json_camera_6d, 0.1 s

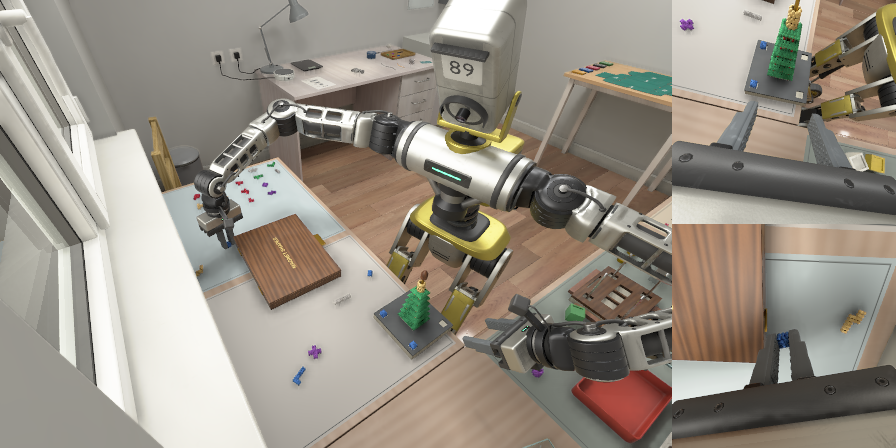R -321 55 993, 0 75 66, -67 48 -56, 13. L 289 217 666, -40 15 90, 82 -38 43, 60. Base. Camera 759, 0 -75 -66
{"right": {"position": [-0.321, 0.055, 0.993], "rotation": [0.739, 0.443, -0.508, -0.674, 0.483, -0.559], "gripper": 0.013}, "left": {"position": [0.289, 0.217, 0.666], "rotation": [-0.406, -0.914, -0.025, 0.822, -0.377, 0.427], "gripper": 0.060}, "base": [0.000, 0.000, 0.000]}

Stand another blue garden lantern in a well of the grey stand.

{"right": {"position": [-0.273, 0.068, 0.968], "rotation": [0.825, 0.371, -0.426, -0.565, 0.540, -0.624], "gripper": 0.008}, "left": {"position": [0.289, 0.217, 0.666], "rotation": [-0.406, -0.914, -0.025, 0.822, -0.377, 0.427], "gripper": 0.060}, "base": [0.000, 0.000, 0.000]}
